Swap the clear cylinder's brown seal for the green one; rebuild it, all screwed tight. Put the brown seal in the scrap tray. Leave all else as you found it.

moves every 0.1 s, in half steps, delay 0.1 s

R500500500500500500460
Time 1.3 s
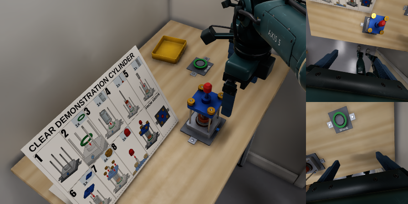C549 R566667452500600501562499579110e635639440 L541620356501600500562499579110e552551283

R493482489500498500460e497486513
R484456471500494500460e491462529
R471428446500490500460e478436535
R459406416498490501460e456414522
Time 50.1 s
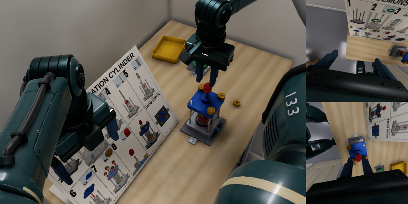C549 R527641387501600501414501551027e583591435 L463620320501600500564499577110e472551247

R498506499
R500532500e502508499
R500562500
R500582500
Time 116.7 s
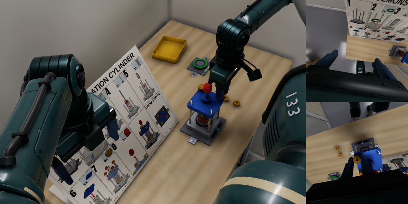C549 R542661393500600501458501409022e600594439 L464620320501600500564499577110e472551247

R500500500500384500500
R500500500502394499500
R500500500500434500500
hold
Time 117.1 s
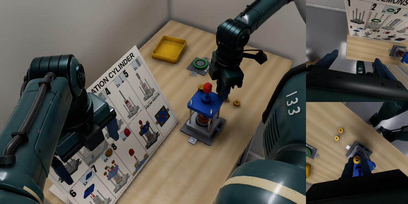C549 R542661393499600500531501405022e600593439 L464620320501600500564499577110e472551247

hold
R500500500500500500500
hold
R500496500500508500500
R500480500500548500500e498486501
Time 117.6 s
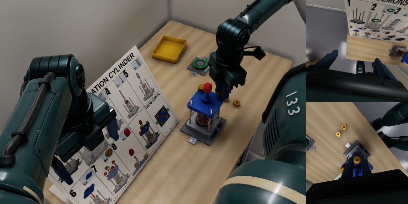C549 R542662393499600500541500409021e600593439 L464620320501600500564499577110e472551247

R500466500500588500500e502480499
R500476500500606500500e500490500
R501492504500610500500
R501498518498612501500
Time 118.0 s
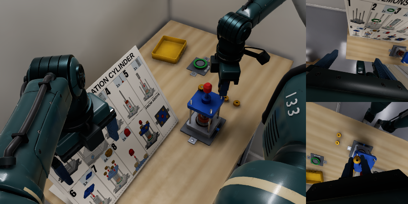C549 R542657393499600501485500401021e601591439 L464620320501600500564499577110e472551247

R502500541498612501500
R505504575500610500500
R508512601500610500500e555502498
R507550606498610501500e551514497
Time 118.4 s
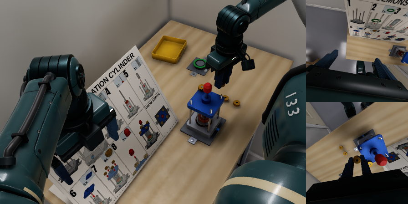C549 R542657406500600500411500455021e611592439 L464620320501600500564499577110e472551247

R506588595500610500500e528528497
R505606567502610499500e510538497
R501608535502610501500e493540498
R499604513501610502500
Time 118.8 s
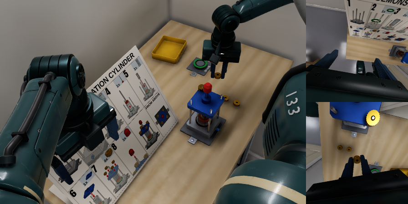C549 R544673423501600500404501528021e614598438 L464620320501600500564499577110e472551247

R498592501500610500500
R499570498500610500500
R498544499501602502500
R498520499501564502500
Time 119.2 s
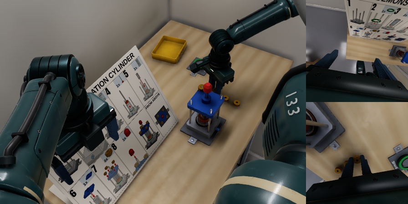C549 R544693424501600500457500590021e611607437 L464620320501600500564499577110e472551247

R499506498
hold
hold
R500500500498500501515
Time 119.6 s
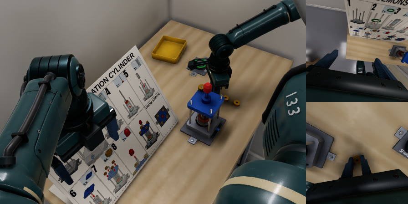C549 R544696424500600500484500599021e611609437 L464620320501600500564499577110e472551247

R500494500498498501505
R500472500500480500500
R499444498502460499500e508468506
R500418494500452500500e508458506
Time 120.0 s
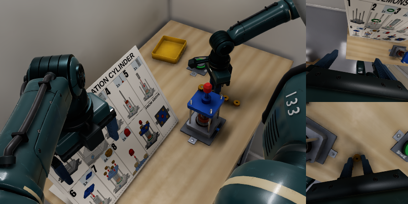C549 R544691424500600500474500597026e611608437 L464620320501600500564499577110e472551247

R498400486500452500500
R489394457500452500500
R479396429499452498500
R469406407501452498500
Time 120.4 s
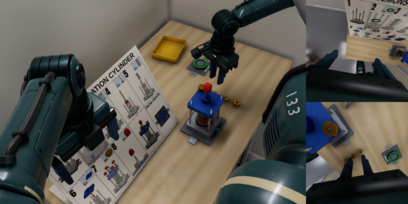C549 R542669418500600500441500580026e613599438 L464620320501600500564499577110e472551247

R467424399501452498500e426474503
R474458418499452498500e436480500
R483486444498454501500
R493500473498470501500
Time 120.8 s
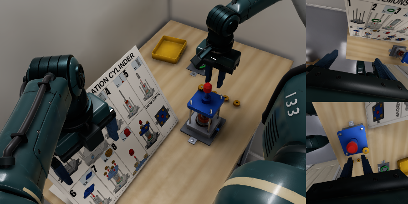C549 R536656399501600500415500553026e600594439 L463620320501600500564499577110e472551247

R498504492500488500500
R500516500500496500500
R500528500
R500534500
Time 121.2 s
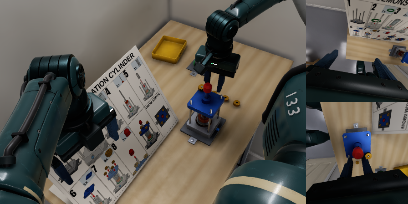C549 R535658397500600500410500544026e597594438 L464620320501600500564499577110e472551247

R500534500
R498522501
hold
hold
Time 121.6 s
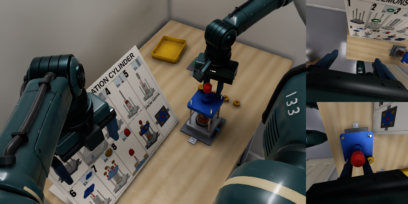C549 R535664397500600500410500545026e597598438 L464620320501600500564499577110e472551247

hold
R500500500500502500518
hold
R500500500500502500500
R499500502500502500500
R497500511500504500500
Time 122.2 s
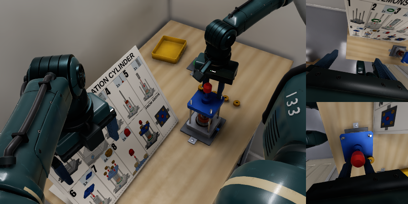C549 R535664396501600500411500545032e597598438 L464620320501600500564499577110e472551247

R497500519500506500500
R499500527500512500500
R502500532500518500500
R503500534502522499500
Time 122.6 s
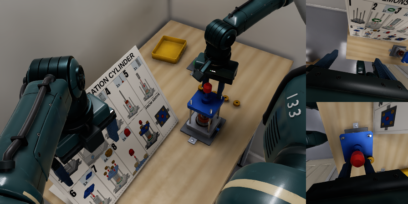C549 R535664397500600499411500546033e597598438 L464620319501600501564499577110e472551247

R503500534504524499500
R502500532503524497500
R502500531503522497500
R502500522503520497500
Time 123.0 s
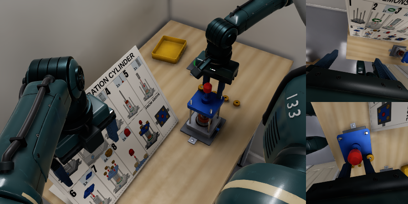C549 R536664397499600498419500558033e599598438 L464620319501600501564499577110e472551247

R502500516503516497500
R501500512503510497500
R499500513
hold
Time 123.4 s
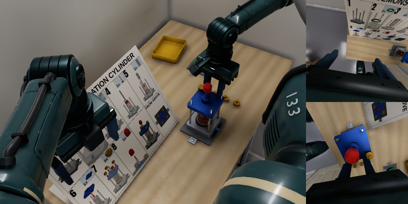C549 R536664398499600499424500565033e599598438 L464620320501600500564499577110e472551247

hold
R500500506503500497493
R501498502503498497500
R501490498
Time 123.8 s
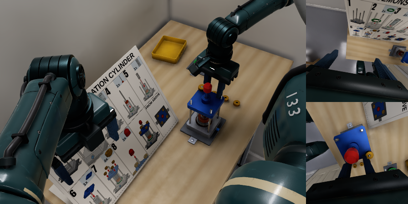C549 R536664399500600500425500566026e599598438 L464620320501600500564499577110e472551247

R503480495
R501472498
R500474500e501482502
R500484500e498484501
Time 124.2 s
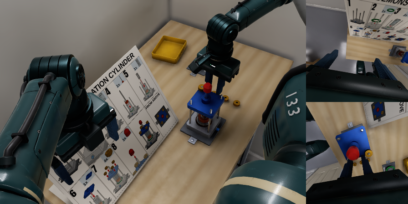C549 R536659398500600500424500565026e599596438 L464620320501600500564499577110e472551247

R500494500
hold
hold
R491490519498540501505
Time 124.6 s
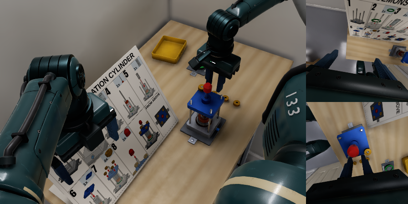C549 R536658398501600500424500565026e599595438 L464620320501600500564499577110e472551247

R478480533498578501500
R465486524500590500500
R459498509500592500500
R473512501500592500500e479506497
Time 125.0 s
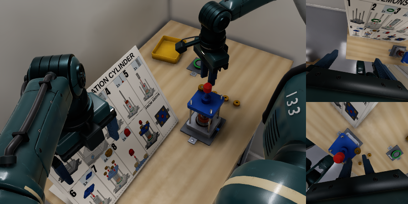C549 R530655403500600500470500595031e597594438 L464620320501600500564499577110e472551247

R491526498500592500500e494508500
R500536500500592500500
R500538500500586500500
R498524501501554502500
